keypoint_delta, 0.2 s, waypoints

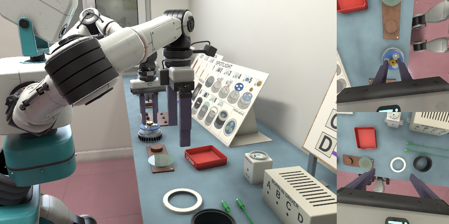R 20 273 685, 0 100 0, 19 0 -98, 128. L -82 387 1084, 0 100 0, -94 0 -33, 34. Base. Camera 1243, -1 31 95, 100 2 0

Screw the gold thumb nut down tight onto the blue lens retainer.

R500500500 L500500500520500507480500493 B500500500
